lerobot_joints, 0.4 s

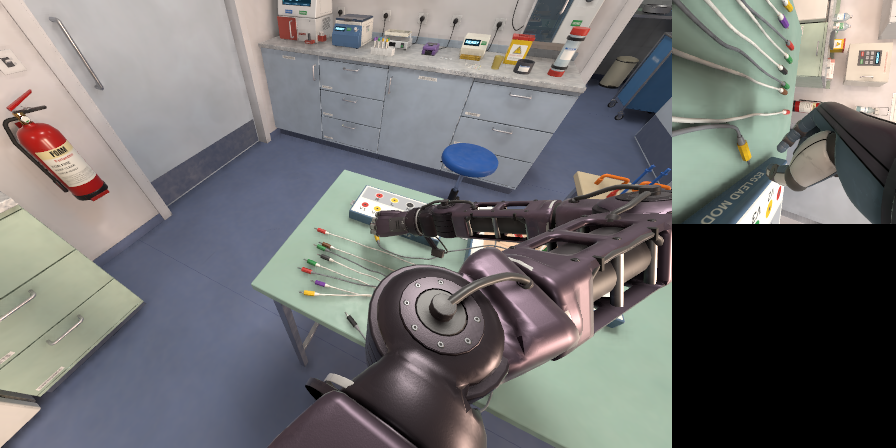R joints 86 128 -125 112 -10 12 20, 241 -509 903, 49 -50 -71, 72 70 1, 8, tips 13 25 104, 13 55 106, 6 36 62, -8 33 55, -18 33 50. Torso joints 692. Base. Head -56 48. Camera 92 -70 1412, 37 -56 -74, -83 -55 0
{"j1.pos": 86.3, "j2.pos": 128.4, "j3.pos": -125.0, "j4.pos": 111.6, "j5.pos": -10.1, "j6.pos": 11.8, "j7.pos": 19.8, "grip.pos": 10, "thumb_x.pos": 12.8, "thumb_y.pos": 25.2, "thumb_z.pos": 104.1, "index_x.pos": 12.9, "index_y.pos": 54.9, "index_z.pos": 105.7, "middle_x.pos": 5.6, "middle_y.pos": 36.1, "middle_z.pos": 62.1, "ring_x.pos": -8.2, "ring_y.pos": 33.4, "ring_z.pos": 55.3, "little_x.pos": -17.6, "little_y.pos": 32.6, "little_z.pos": 49.7, "t1.pos": 691.7, "forward.pos": 0.0, "left.pos": 0.0, "turn_left.pos": 0.0, "pan.pos": -56.5, "tilt.pos": 47.6}

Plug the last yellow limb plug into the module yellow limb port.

{"j1.pos": 88.3, "j2.pos": 128.5, "j3.pos": -127.1, "j4.pos": 111.7, "j5.pos": -10.1, "j6.pos": 10.0, "j7.pos": 19.2, "grip.pos": 10, "thumb_x.pos": 12.8, "thumb_y.pos": 24.4, "thumb_z.pos": 104.7, "index_x.pos": 12.8, "index_y.pos": 55.6, "index_z.pos": 106.3, "middle_x.pos": 5.5, "middle_y.pos": 36.1, "middle_z.pos": 62.4, "ring_x.pos": -9.1, "ring_y.pos": 33.6, "ring_z.pos": 55.6, "little_x.pos": -17.3, "little_y.pos": 32.7, "little_z.pos": 49.8, "t1.pos": 691.7, "forward.pos": -0.2, "left.pos": 0.0, "turn_left.pos": 0.0, "pan.pos": -56.4, "tilt.pos": 47.6}
